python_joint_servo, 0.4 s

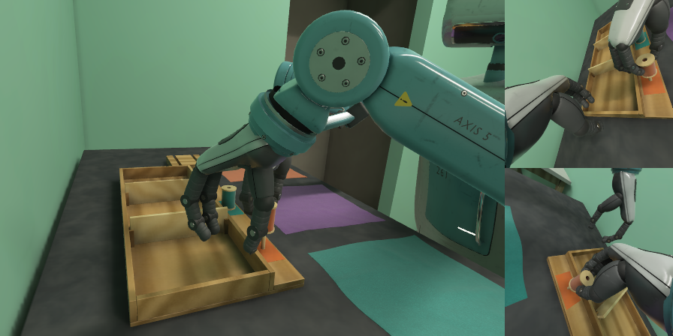R joints 111 -7 -86 54 82 -59 14, 637 141 888, 0 0 -100, 65 76 0, 23, tips 16 26 124, 24 65 126, 6 63 125. L joints 94 36 -46 64 75 -81 -19, 705 272 913, 0 0 -100, -79 62 0, 41, tips 15 -19 125, 24 -75 125, 6 -75 125. Torso joints 142. Base. Camera 735 597 1087, -15 -95 -28, -99 14 7
right.servo_j([1.932, -0.116, -1.503, 0.948, 1.438, -1.024, 0.243])
right.gripper.move(0.023)
right.move_thumb(0.016, 0.026, 0.124)
right.move_index(0.024, 0.065, 0.126)
right.move_middle(0.006, 0.063, 0.125)
left.servo_j([1.640, 0.626, -0.810, 1.113, 1.306, -1.409, -0.334])
left.gripper.move(0.041)
left.move_thumb(0.015, -0.019, 0.125)
left.move_index(0.024, -0.075, 0.125)
left.move_middle(0.006, -0.075, 0.125)
torso.move(0.142)
base.move(0.000, 0.000, 0.000)

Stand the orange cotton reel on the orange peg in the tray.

right.servo_j([1.892, -0.109, -1.521, 0.964, 1.406, -0.992, 0.258])
right.gripper.move(0.008)
right.move_thumb(0.017, 0.039, 0.121)
right.move_index(0.022, 0.055, 0.123)
right.move_middle(0.007, 0.058, 0.123)
left.move_thumb(0.015, -0.018, 0.125)
left.move_middle(0.006, -0.076, 0.125)
